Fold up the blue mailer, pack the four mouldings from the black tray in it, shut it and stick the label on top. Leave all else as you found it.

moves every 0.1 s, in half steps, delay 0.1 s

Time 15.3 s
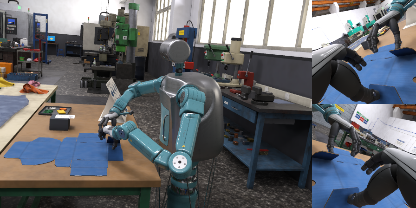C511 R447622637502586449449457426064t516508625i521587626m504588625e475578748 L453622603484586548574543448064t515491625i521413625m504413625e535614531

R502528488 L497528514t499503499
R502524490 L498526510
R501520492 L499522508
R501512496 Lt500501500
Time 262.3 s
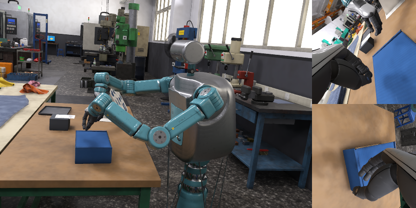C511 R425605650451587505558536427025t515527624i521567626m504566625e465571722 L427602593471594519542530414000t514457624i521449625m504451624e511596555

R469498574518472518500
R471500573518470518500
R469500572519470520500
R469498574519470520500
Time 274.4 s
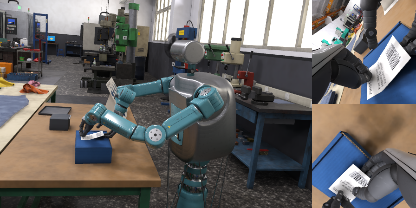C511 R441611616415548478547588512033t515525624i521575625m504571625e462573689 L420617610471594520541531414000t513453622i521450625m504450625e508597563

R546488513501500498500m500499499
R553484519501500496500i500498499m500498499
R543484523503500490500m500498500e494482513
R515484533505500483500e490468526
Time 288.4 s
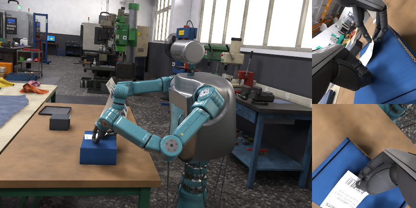C511 R447612618431572490571570511000t515540624i521553625m504554626e462567686 L440617590472594521533530411000t513459624i522451625m504450625e524602545

R483460493499504504500
R479458492500506508500
R477458492499506510500
R482460491499506512500 Li501499500
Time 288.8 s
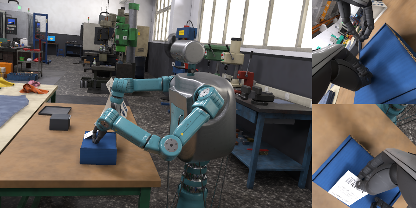C511 R443603617428569492568573508000t515540624i521553625m504554626e461562684 L440617590473594522532530410000t513458623i521451625m504450625e523602545

R493468490499508512500e501470488 Lt501498499
R510482488499508512500e501468488
R524498488499506512500e501476488 Li500499500
R534518491e503496490
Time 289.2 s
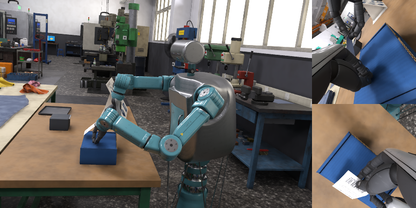C511 R443598614422562495562579504000t515540624i521553625m504554626e462556682 L440617590473594522532530410000t513459623i522451625m504450625e523602545

R530528496
R517518499 Lt501498499
hold
hold
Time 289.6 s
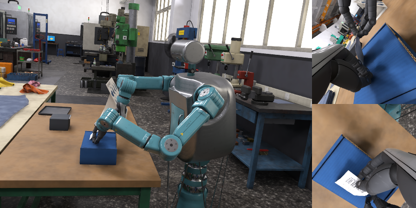C511 R448601614420560495560580504000t515540624i521553625m504554626e462557680 L440617590473594522532530410000t513459623i522452625m504450625e523602545

Li501498500
Li501498500
hold
R498502501 Li500498500
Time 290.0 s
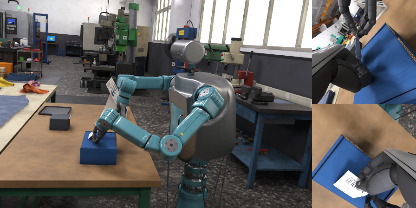C511 R448601614420560495560580504000t515540624i521553625m504554626e462557680 L440617590473594522532530410000t513459622i522452625m504450625e523602545

Li500498500
R498502501 Li500498500
hold
hold
R504514499501502496500
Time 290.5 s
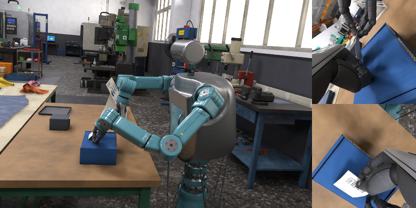C511 R448601614420560495560580504000t515540624i521553625m504554626e462557681 L440617590473594522532530410000t513459622i522452625m504450625e523602545

R510526501502502492500
R512532501501500490500
R512530501501500490500
R512530501501500488500
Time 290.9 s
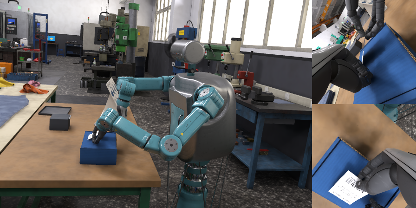C511 R450607614424565496565576504000t515540624i521553625m504554626e462559680 L440617590473594522532530410000t513459622i522452625m504450625e523602545

R512532501501500488500
R508532502501500488500
R506530502503500490500 L499508504
R504520501 L495494511
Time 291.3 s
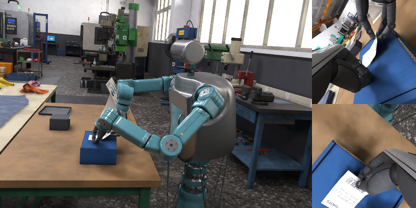C511 R453613614430571497571570505000t515540624i521553625m504554626e462563680 L440617590473594522532530410000t513459622i522452625m504450625e523602545

L489478524
L485474539t501499500i501497501
R500500500 L485484552
L483492560i501497500
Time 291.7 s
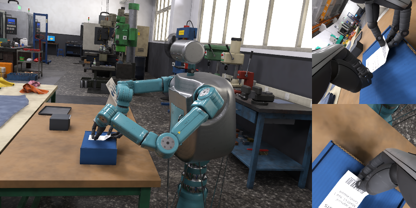C511 R453615615430572498572570505000t515540624i521553625m504553625e463565680 L438613596474594522532530410000t513460623i522451625m504450625e520601547

L482496563t500498499i500498500
L487502554i500498500
L490510541
L495518524
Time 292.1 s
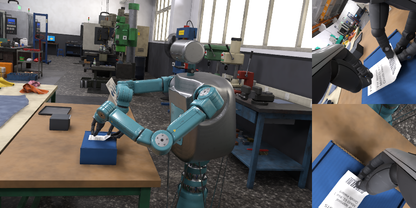C511 R453615614430572498572570505000t515540624i521553625m504553625e463565680 L435613608474594522532530410000t513460623i522452625m504451625e515600554

L499522512
L500524506t501497500
L499520504
L499518502t501497500i500498500
